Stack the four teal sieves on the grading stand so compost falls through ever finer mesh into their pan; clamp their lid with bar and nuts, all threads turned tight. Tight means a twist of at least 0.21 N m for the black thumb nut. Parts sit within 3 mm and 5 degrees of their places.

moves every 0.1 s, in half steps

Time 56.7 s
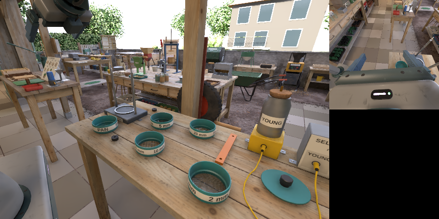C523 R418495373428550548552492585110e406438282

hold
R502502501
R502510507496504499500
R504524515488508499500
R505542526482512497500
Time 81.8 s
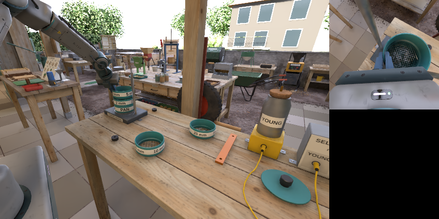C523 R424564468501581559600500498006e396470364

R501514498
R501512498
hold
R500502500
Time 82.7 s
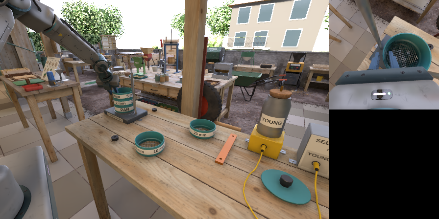C523 R424567468501581559600499498026e397471365

hold
R501492496
R501480486
R501460468
R503440450
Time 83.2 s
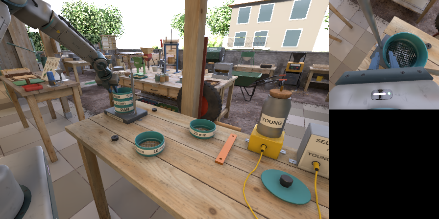C523 R424563465501581559600500498026e397467361

R514446431500506500504
R534476415499520502500
R549508407499528502500
R554524408497532500500
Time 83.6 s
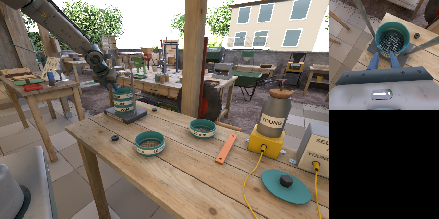C523 R430557448508581559599500487030e398457349

R558532409497532500500
R557534408496532502500
R557534410496530502500
R551532418497528500500e580478470
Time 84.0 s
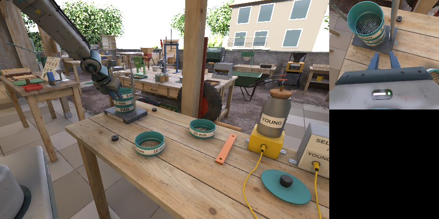C523 R441563429520582554594501465030e405451343

R549530424499526502500e593482469
R553528420499528502500e583486469
R551532411497530500500e561492476
R553534405497532500500e546496479
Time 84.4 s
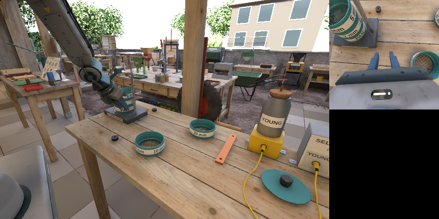C523 R452569412530582548585500447030e422448336

R555536406496532502500
R555534409498530503500
R553530412497528500500
R542524431497524500500
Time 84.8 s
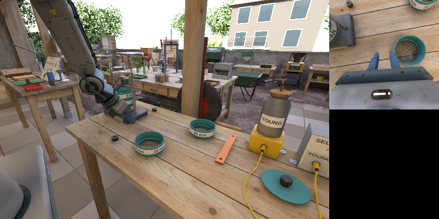C523 R463576393539583539571500430030e430448333

R526516455497516500500
R512510477
R504504491500502500500
R501500498
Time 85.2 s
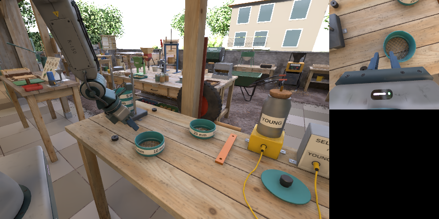C523 R467578387541584536566500425030e432448333

hold
hold
R505510504
R510520507
R520540517
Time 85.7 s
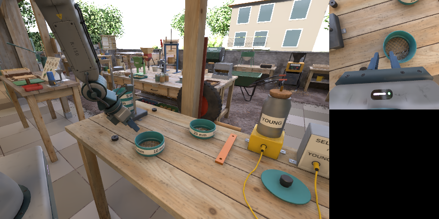C523 R468580388541584536566500425030e434450334

R526552522
R526556522500502500500
R523546520
R516534515e539532522
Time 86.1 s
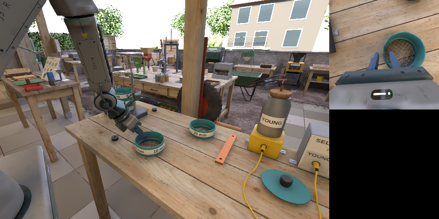C523 R473591392541584535565500424030e444458343

R513526510e534524511
R509514504e522514504
hold
hold
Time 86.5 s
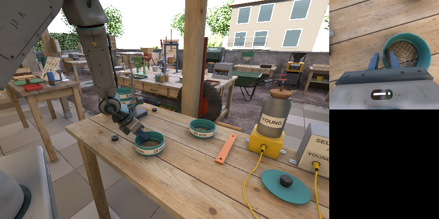C523 R475594394541584535565500424030e449462345

R498500499500500500470
R500500500
hold
hold
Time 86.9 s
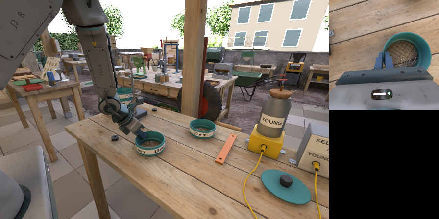C523 R475594394542584535565500424006e448462345

hold
hold
R500482500
R498462503500498500500
R482434514500490500500
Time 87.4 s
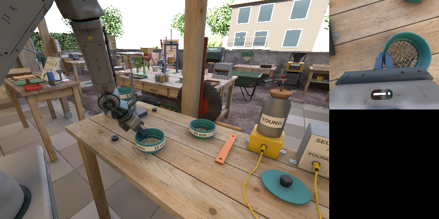C523 R475590394541584536565500424006e446459343

R462420527500480500500
R438422546500468500500
R422434557500460500500
R414442565500456500500
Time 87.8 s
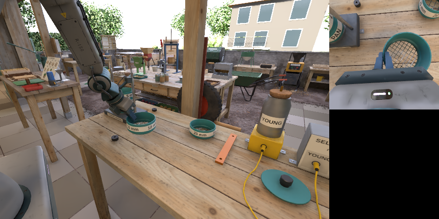C523 R461574404531584544582500443006e433450335

R412444564500456500500
R414446561501458498500
R417446558501458498500
R417446558500458500500
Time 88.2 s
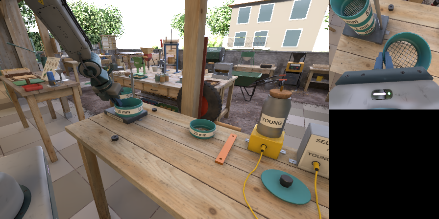C523 R443563417516584552596500470006e419446333

R413444562500456500500
R414446565500454500500
R420450570500456500500
R435458584501466498500e486514529
